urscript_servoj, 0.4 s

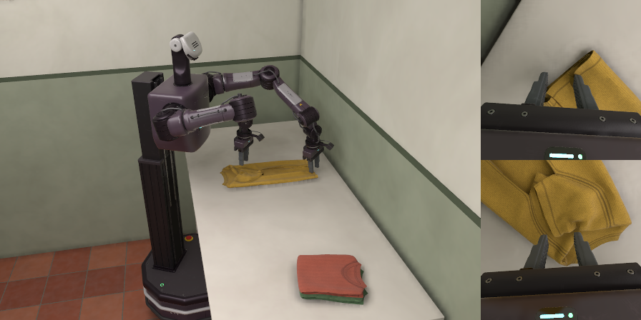R joints 105 -7 -105 107 -70 11 36, 287 95 78, -3 -1 -100, -19 -98 2, 38. L joints 99 19 -124 68 -66 12 -65, 607 189 28, 8 11 -99, -42 -90 -13, 38. Torso joints 683. Base. Camera 764 -1615 1087, -24 84 -49, 96 26 -2
servoj([1.8383, -0.1303, -1.8270, 1.8749, -1.2141, 0.1966, 0.6251]) # right
rq_move(167) # right
servoj([1.7353, 0.3313, -2.1676, 1.1802, -1.1443, 0.2073, -1.1353]) # left
rq_move(167) # left
set_torso([0.683])
set_base([0.000, 0.000, 0.0000])

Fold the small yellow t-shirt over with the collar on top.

servoj([1.8642, -0.0761, -1.7979, 1.9168, -1.2340, 0.2062, 0.6565]) # right
servoj([1.7428, 0.3252, -2.1900, 1.1841, -1.1374, 0.1644, -1.1236]) # left
set_base([0.000, 0.000, 0.0001])
